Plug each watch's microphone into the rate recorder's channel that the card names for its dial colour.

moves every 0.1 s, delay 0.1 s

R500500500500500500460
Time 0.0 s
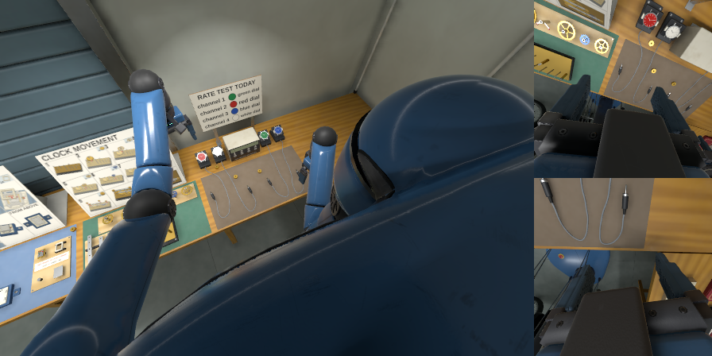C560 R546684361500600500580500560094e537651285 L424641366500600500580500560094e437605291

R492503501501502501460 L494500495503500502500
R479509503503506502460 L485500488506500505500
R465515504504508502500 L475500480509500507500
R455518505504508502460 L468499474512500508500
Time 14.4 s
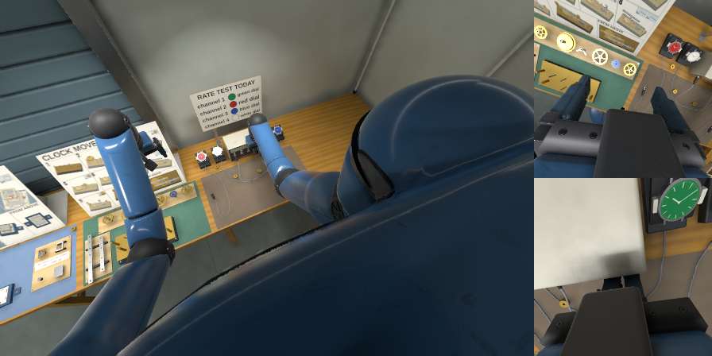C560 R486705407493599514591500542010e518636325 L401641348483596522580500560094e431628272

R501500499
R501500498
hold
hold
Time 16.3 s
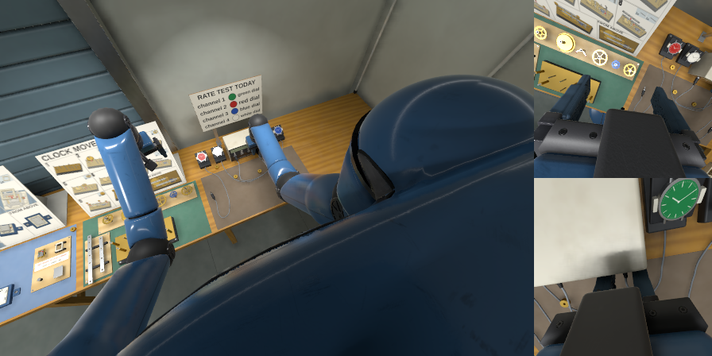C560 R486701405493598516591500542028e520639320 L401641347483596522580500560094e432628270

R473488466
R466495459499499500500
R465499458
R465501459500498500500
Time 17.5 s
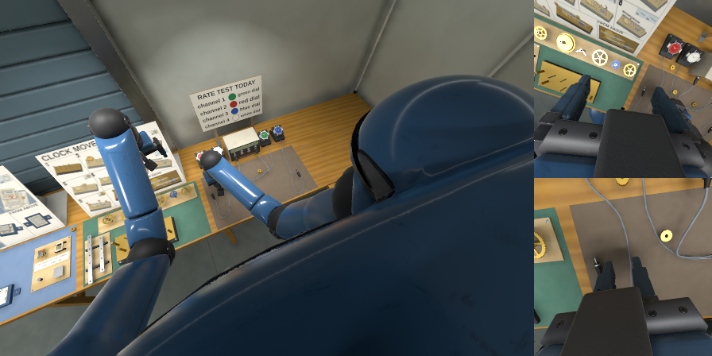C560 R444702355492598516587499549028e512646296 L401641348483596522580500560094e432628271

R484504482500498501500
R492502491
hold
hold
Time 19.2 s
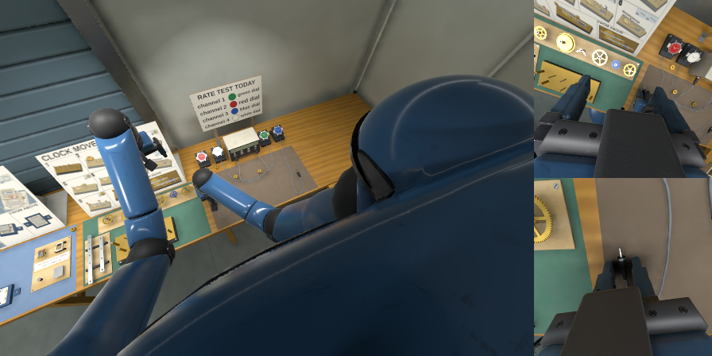C560 R439713348490598514584500555028e510645296 L401641348483596522580500560094e432628271

hold
hold
hold
R501501500
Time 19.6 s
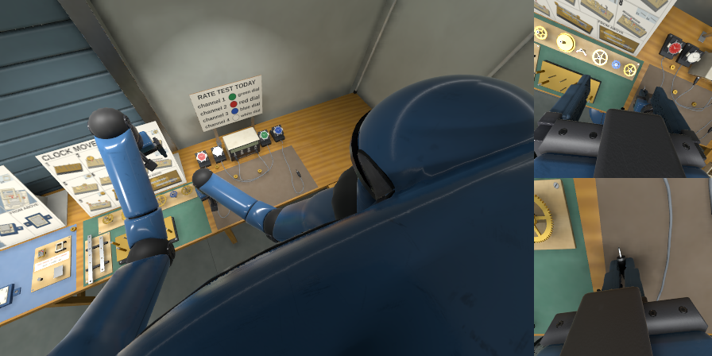C560 R439713348491599514584500554010e510645296 L401641348483596522580500560094e432628271

hold
hold
R502489501
R503476503
R502462504500501500500
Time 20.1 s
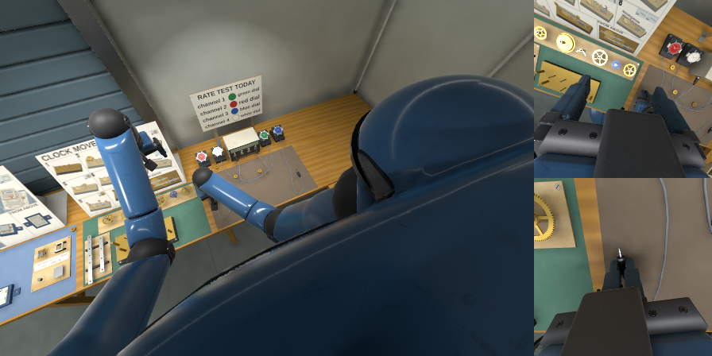C560 R439708348490598514584500555010e511646295 L401641348483596522580500560094e432628271

R504454505500502500500
R509453512500502500500
R515458519500503499500
R523472528500503499500
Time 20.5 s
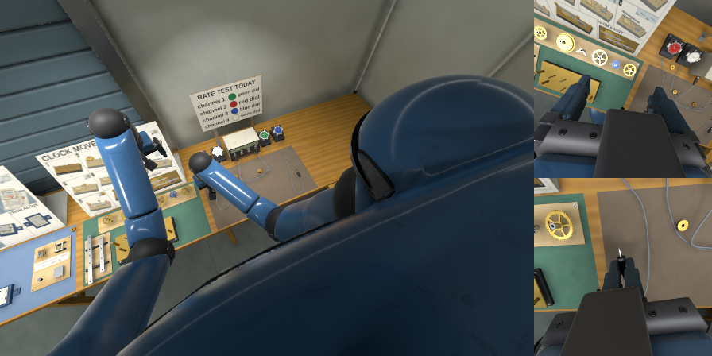C560 R443689354491598515586500552010e511645297 L401641348483596522580500560094e432628271

R530487536500503500500
R534495540500503500500
R534498540500503500500
R533502540500504500500
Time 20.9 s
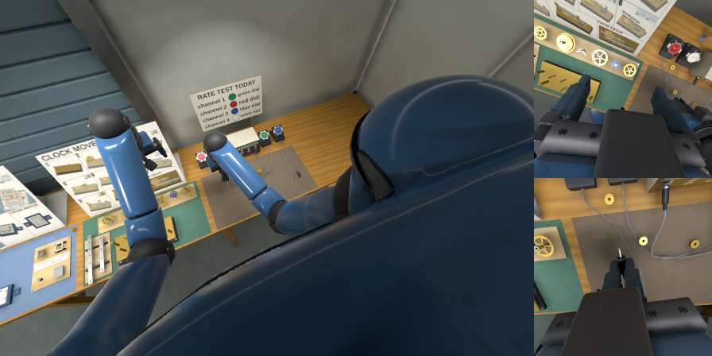C560 R457686370491599514588501548010e514644303 L401641348483596522580500560094e432628270

R533506539500504499500
R531515535501503499500
R526524532501502500500
R519532528501502500500
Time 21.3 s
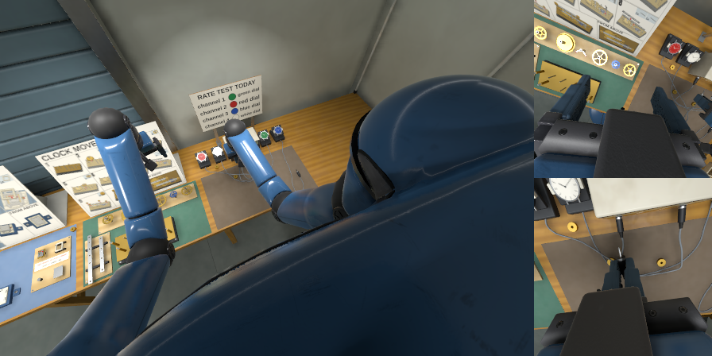C560 R470692386492599515590501544010e517643310 L401641348483596522580500560094e432628271

R511534523501502500500
R504528516
R498519509
R497509504
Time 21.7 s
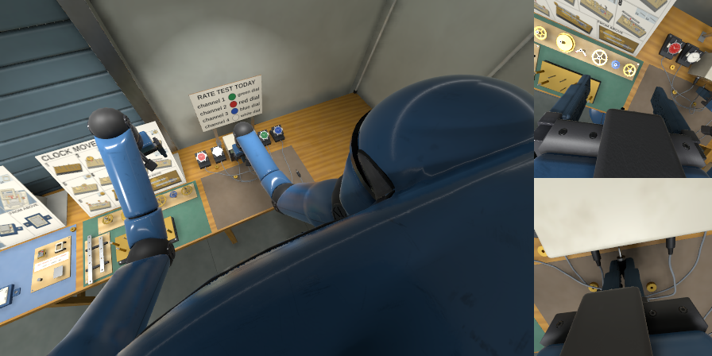C560 R473705394493599515591500542010e516640315 L401641347483596522580500560094e432628270

R499502500
R500499499500501500500
hold
hold
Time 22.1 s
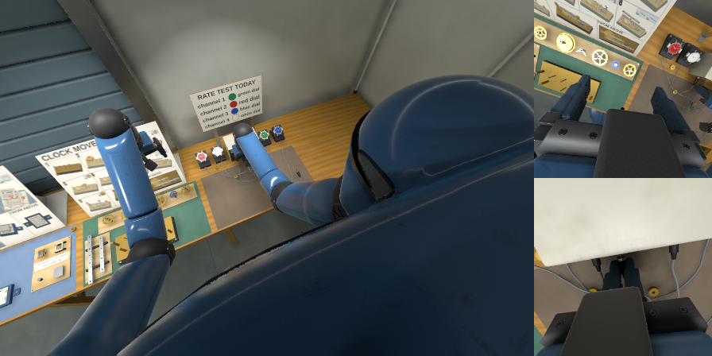C560 R473705394493599515591500541010e515640316 L401641348483596522580500560094e432628271

R499499502
R498499504
R497499505
R497500506
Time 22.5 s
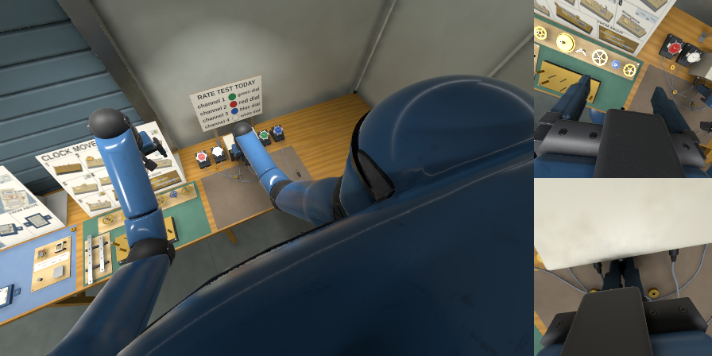C560 R472705396493599515591500541010e515639317 L401641348483596522580500560094e432628271

R497500507
R496499509
R495500512501499500500
R494500512
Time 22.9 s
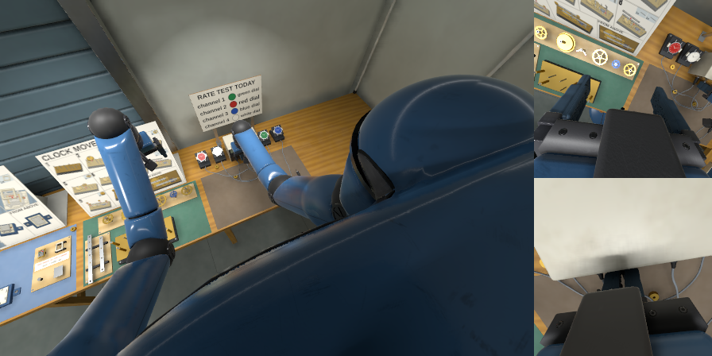C560 R471705399493599514591500542010e512637321 L401641348483596522580500560094e431628271

R495500512
R497500508
R499500503
R501500499
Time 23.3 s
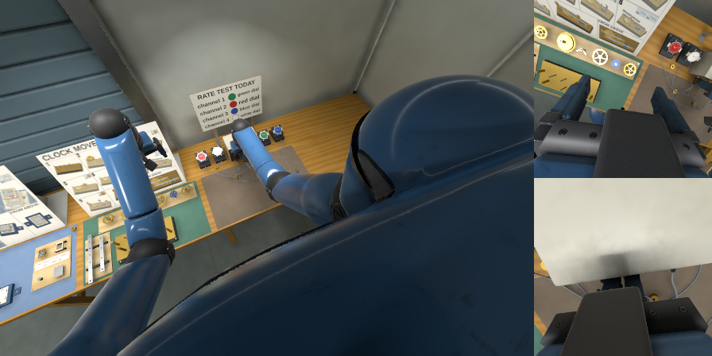C560 R470705400493599515591500542010e512636322 L401641348483596522580500560094e432628271

R501499498
hold
R500499498
hold
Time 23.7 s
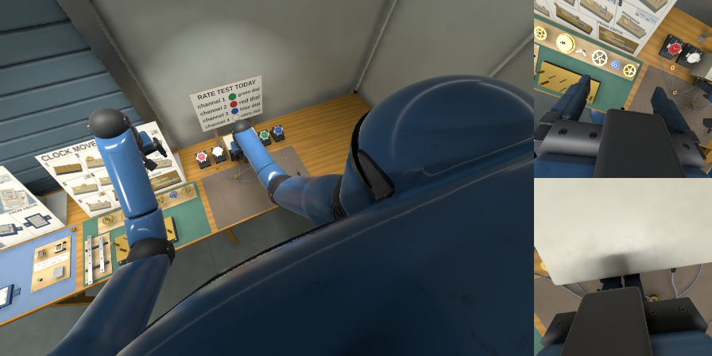C560 R471705398493599516591500542010e513637319 L401641347483596522580500560094e432628270

R500499498500500500518
R500500499
R500500500
hold
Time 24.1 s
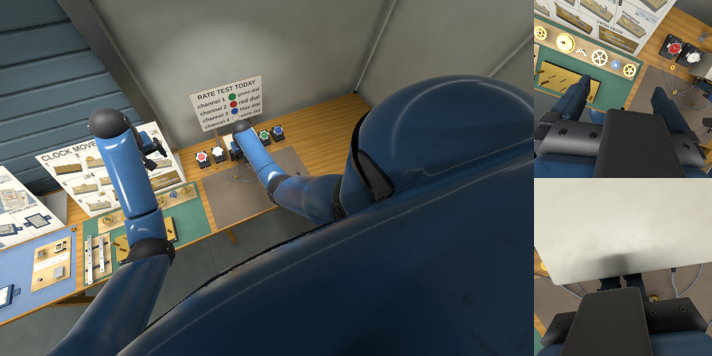C560 R471705399493599516591500542028e513637320 L401641348483596522580500560094e432628271

hold
hold
hold
hold
hold
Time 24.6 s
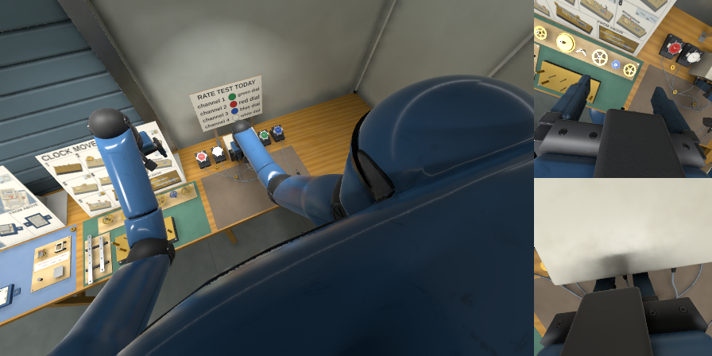C560 R471705399493599516591500542028e513637320 L401641348483596522580500560094e432628270

R502487498
R508476496
R524479491
R539487486
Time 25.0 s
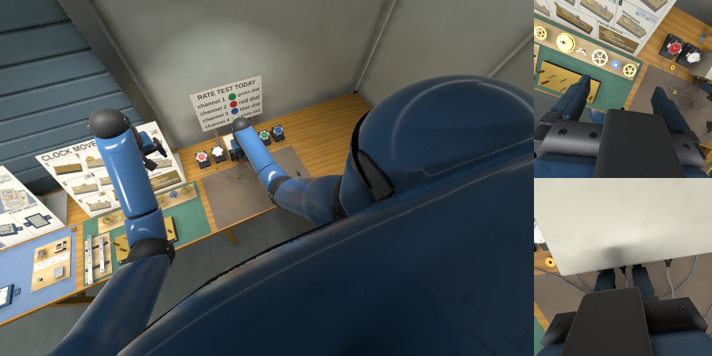C560 R473699398493598516591500542028e517640316 L402641348483596522580500560094e432628270

R547494484500501500500
R550499485
R549502485499501500500
R549503485499502500500
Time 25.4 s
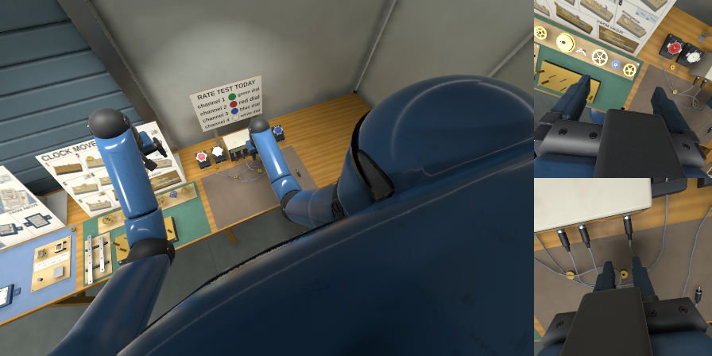C560 R494696392493598516591500541028e526646306 L401641348483596522580500560094e432628271

R549504485
R548506485500501499500
R548508486500502499500
R547509486
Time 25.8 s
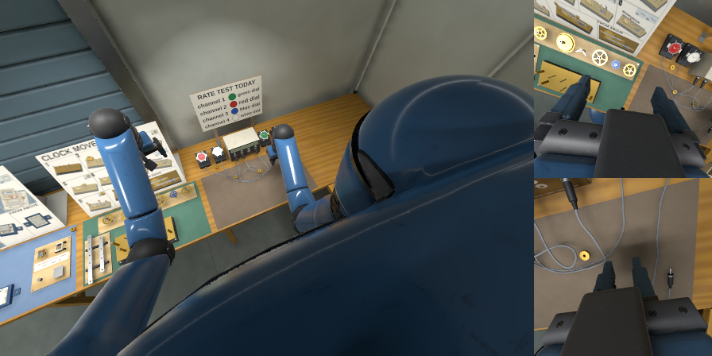C560 R515698385493598516592500539028e534649296 L401641348483596522580500560094e432628271

R545509487
R541508488500501499500
R532507490500502499500
R522505493
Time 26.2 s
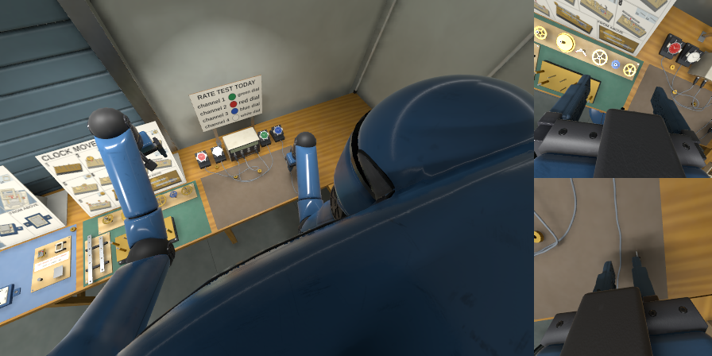C560 R534702380494598516593500537028e537650290 L401641348483596522580500560094e432628271

R511502496
hold
hold
R500507500
